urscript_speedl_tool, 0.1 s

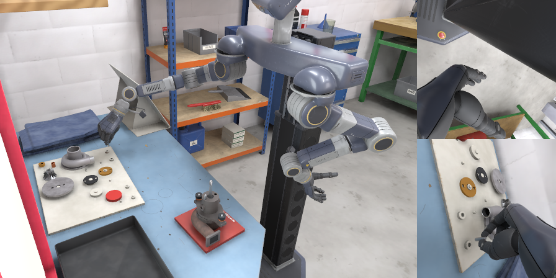R -430 794 1316, -33 94 13, -37 0 -93, 0, tips 15 38 124, 16 56 125, 6 44 68, -10 40 61, -21 40 55. L 496 809 1063, 98 14 13, 17 -96 -23, 96, tips 15 12 123, 21 -106 124, 4 -106 125, -13 -107 122, -28 -104 102. Base. Camera 869, 2 50 86, 100 -3 0

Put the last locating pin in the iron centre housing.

speedl(in_tool([0.185, 0.092, -0.113, -0.22, -0.01, -0.59]), a=5) # right
rq_move(255) # right
set_thumb([0.000, 0.000, 0.000]) # right
set_index([0.000, 0.000, 0.000]) # right
set_middle([0.000, 0.001, -0.014]) # right
set_ring([0.001, 0.004, -0.013]) # right
set_little([-0.001, 0.006, -0.010]) # right
speedl(in_tool([0.000, 0.000, 0.000, 0.00, 0.00, 0.00]), a=5) # left
rq_move(0) # left
set_thumb([0.000, 0.000, 0.000]) # left
set_index([0.000, 0.000, 0.000]) # left
set_middle([0.000, 0.000, 0.000]) # left
set_ring([0.000, 0.000, 0.000]) # left
set_little([0.000, 0.000, 0.000]) # left
set_base([0.000, 0.000, 0.00])
